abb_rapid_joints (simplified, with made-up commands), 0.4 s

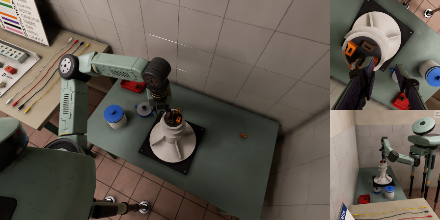R joints -14 109 63 114 61 105 -124, 482 -285 358, 0 0 -100, -27 96 0, 36. Torso joints 606. Base. Camera 135 -364 1029, 47 8 -88, 12 -99 -3
MoveAbsJ [-14.2,108.6,63.1,113.9,61.3,105.0,-123.8], v10, fine, tool0;
g_MoveTo 36.2;
Set_torso [606.5];
Set_base [0.0,0.0,0.0];

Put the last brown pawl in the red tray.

MoveAbsJ [-15.7,108.1,60.6,117.7,59.5,105.7,-78.5], v80, fine, tool0;
Set_base [-0.1,-0.3,0.0];
